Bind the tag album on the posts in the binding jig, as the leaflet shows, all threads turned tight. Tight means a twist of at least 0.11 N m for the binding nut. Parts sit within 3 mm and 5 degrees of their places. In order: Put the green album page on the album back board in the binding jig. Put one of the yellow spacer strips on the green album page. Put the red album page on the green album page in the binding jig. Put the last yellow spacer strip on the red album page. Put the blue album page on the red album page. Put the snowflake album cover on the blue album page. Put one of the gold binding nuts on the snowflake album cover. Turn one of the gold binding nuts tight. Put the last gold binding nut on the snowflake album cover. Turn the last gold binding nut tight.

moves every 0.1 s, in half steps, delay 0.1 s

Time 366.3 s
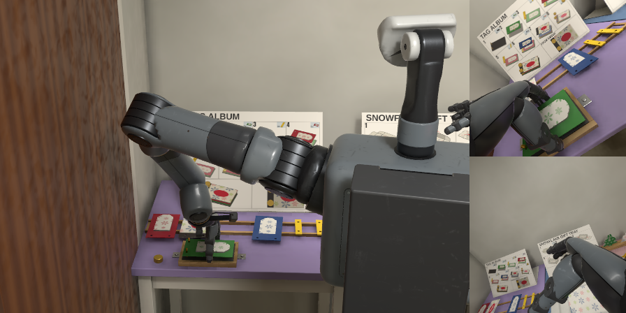C524 R626642608421551533539501592096t517487622i529606623m506607625r482607621e686680512 L483739625503600501494501400076t516499623i528407625m506407625r486458557e458619555

Lt500501500i500499500m500499500
Lt500501500
Lt500502500i500498500m500498500
Lt500502500i500497500m500497500
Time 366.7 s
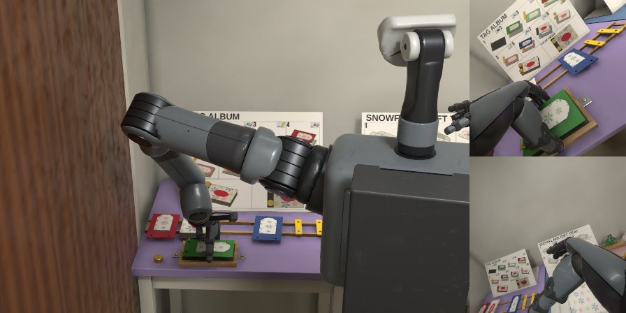C524 R626642607421551533539501592096t517487622i529606623m506607625r482607621e686680512 L483739625503600501494501400079t516501623i528406625m506406625r486458557e458619555

Lt500504500i500496500m500496500
Lr500501504
Lm500498500r500501505
Lr500501505
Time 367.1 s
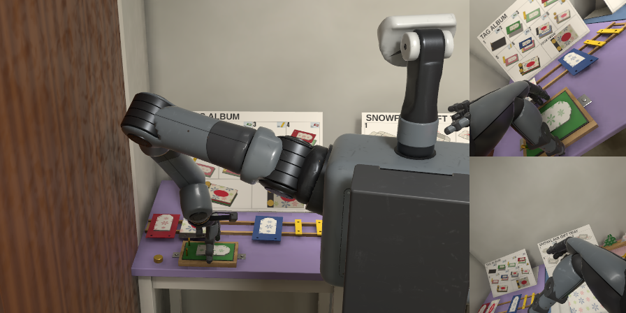C524 R626642607421551533539501592096t517487622i529606623m506607625r482607621e686680512 L483739625503600501494501400087t516505623i528401625m506402625r487458559e458619555

Lt501500500r500501505
Lr500501505
hold
hold
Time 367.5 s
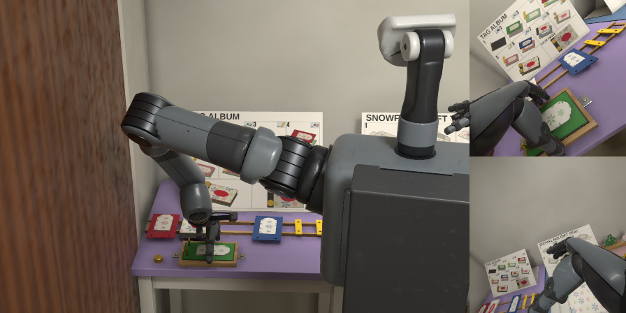C524 R626642608421551533539501592096t517487622i529606623m506607625r482607621e686680512 L483739625503600501494501400088t517505623i528401625m506401625r487460565e458619555

L500478500t500501500i500499500m500499500r500500501
L503458502
L527454514
L557462527
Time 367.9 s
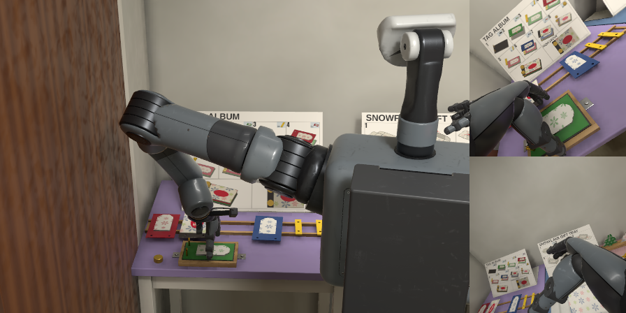C524 R626642608421551533539501592096t517487622i529606623m506607625r482607621e686680512 L484733626503600501494501400089t517506623i528400625m506401625r487460567e458616552

L583478545502500501500
L601494554e520518562
L609500560e532522580
L608498559501500503500e538526579
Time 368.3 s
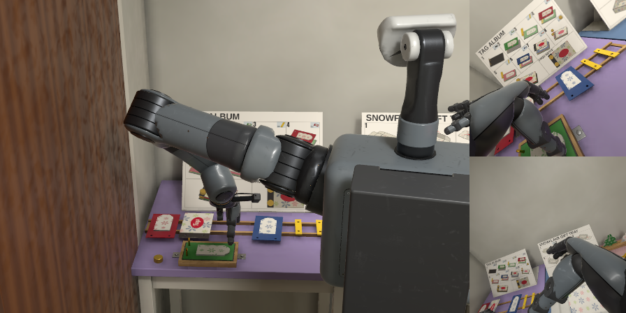C524 R626642607421551533539501592096t517487622i529606623m506607625r482607621e687680512 L503729635502600502494502400089t517506623i528400625m506401625r487460567e462619564

L607498556
L609498557
L609498557
L607500556501500503500
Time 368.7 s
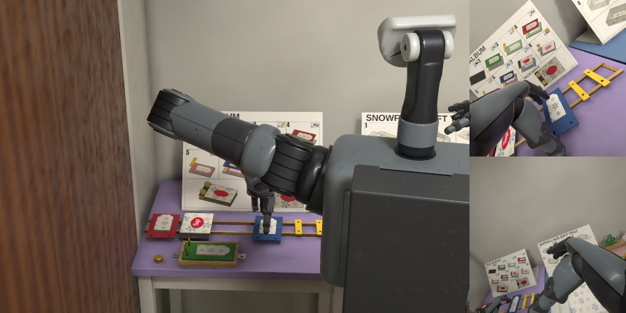C524 R626642607421551534539501592096t517487622i529606623m506607625r482607621e687680512 L526729648501600502494502400089t517506623i528400625m506401625r487460567e473626580

L591504547
L566512535
L535522519
L511528505
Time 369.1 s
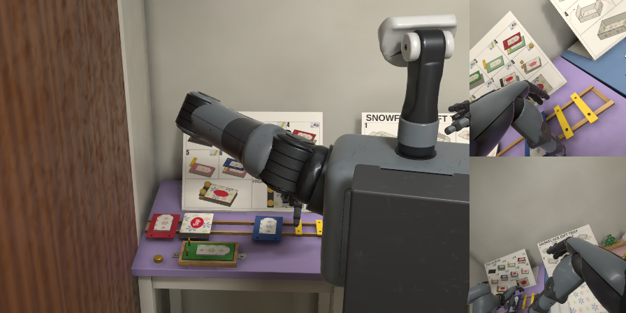C524 R626642608421551533539501592096t517487622i529606623m506607625r482607621e687680512 L544731657500600502494502400089t517506623i528400625m506401625r487460567e484631589

L500520500
hold
hold
hold
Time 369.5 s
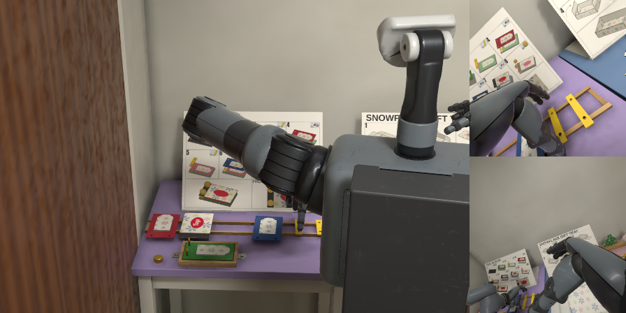C524 R626642608421551533539501592096t517487622i529606623m506607625r482607621e687680512 L545734657500600502494502400089t517506623i528400625m506401625r487460567e485633590

L497508498498500499500
L494518498
L496522499498500499500
L497520501498500499500
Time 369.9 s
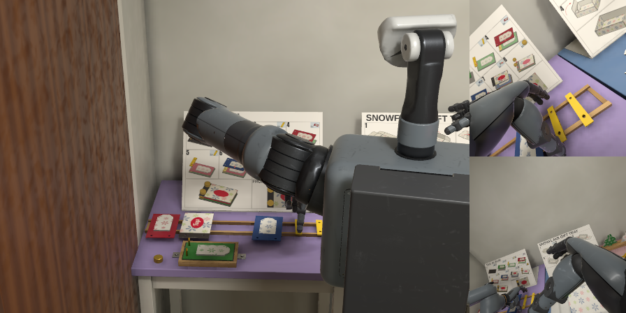C524 R626642607421551533539501592096t517487622i529606623m506607625r482607621e687680512 L544737657500600501494501400089t517506623i528400625m506401625r487460567e485634590

L500520500498500499500
L500518500
L501514498
L498510499
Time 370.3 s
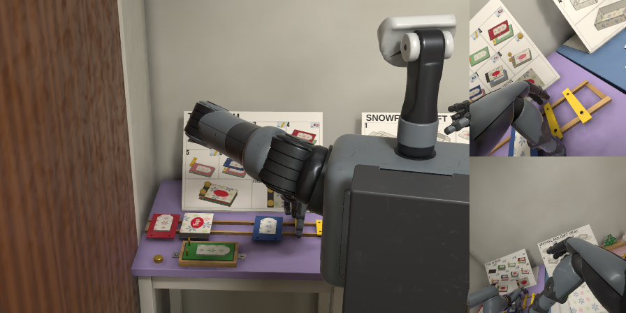C524 R626642608420551533539501592096t517487622i529606623m506607625r482607621e687680512 L544741657501600500494500400089t517506623i528400625m506401625r487460567e486637591

hold
hold
hold
Lt500493500i499506500m500505500
Lt500488500i499511500m500511500
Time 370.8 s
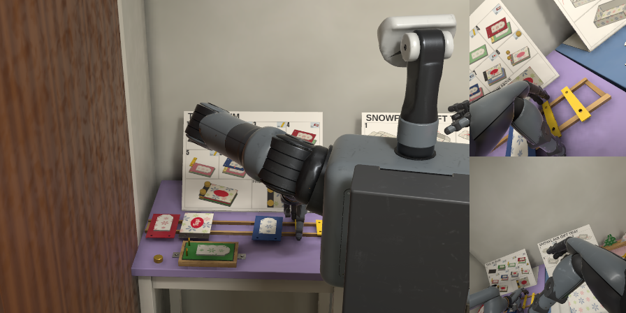C524 R626642607421551533539501592096t517487622i529606623m506607625r482607621e687680512 L544742657501600500494500400087t517505623i528402625m506401625r487460567e486637591

Lt500488500i499511500m500512500
L500500500t500497500i500500501m500501500
Lt500493502i500500501m500499500r500500497
Lt500492502m500500499
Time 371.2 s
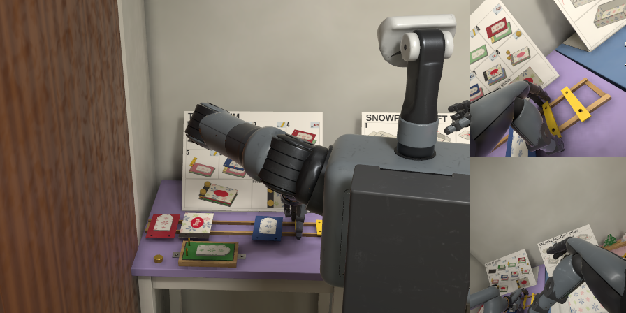C524 R626642608421551533539501592096t517487622i529606623m506607625r482607621e687680512 L544742657501600500494500400077t517500623i528406625m506406625r487460566e486637591

Lt500491501i500505500m500504500r500500497
Lm500505500r500500497
Lt501493500r500500497
hold
